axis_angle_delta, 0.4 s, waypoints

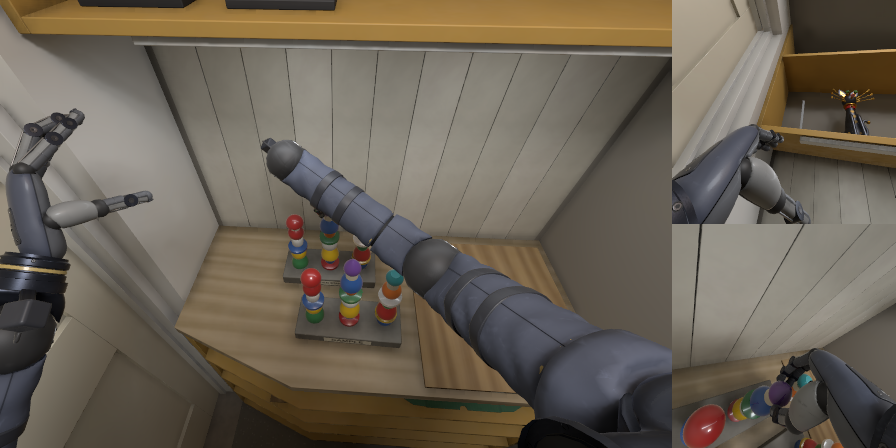R 645 -135 269, 0 0 -100, 43 -90 0, 30, tips 14 24 124, 24 70 125, 6 69 125, -10 42 56, -22 42 51. L 517 183 554, 72 -69 -3, -41 -39 -82, 96, tips 15 12 123, 21 -106 124, 4 -106 125, -13 -107 122, -28 -104 102. Camera 127 -19 787, 66 -17 -73, -25 -97 0

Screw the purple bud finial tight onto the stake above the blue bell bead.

right position: 0.1 0.0 -0.1; rotation: -0.01 0.03 1.00 2.1; gripper: 2.9; thumb: 0.0 -0.1 0.0; index: 0.0 0.1 0.0; middle: 0.0 0.0 0.0; ring: 0.0 0.0 0.0; little: 0.0 0.0 0.0
left position: 0.0 0.0 0.0
